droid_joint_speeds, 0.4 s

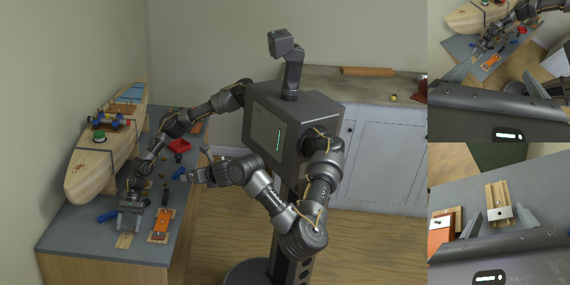R joints 54 34 -96 54 -12 21 -123, 638 -249 25, 41 62 -67, 83 -56 -1, 74. L joints 78 43 -51 122 -65 18 -95, 457 85 488, 0 -82 -57, -100 1 -3, 110. Torso joints 804. Base. Camera 938 1053 1273, -41 -75 -52, -89 46 4

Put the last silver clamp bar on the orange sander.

[0.00, 0.00, 0.00, 0.00, 0.00, 0.00, 0.00, 0.62, 0.00, 0.00, 0.00, 0.00, 0.00, 0.00, 0.00, 0.00, 0.000, 0.000, 0.000, 0.000]
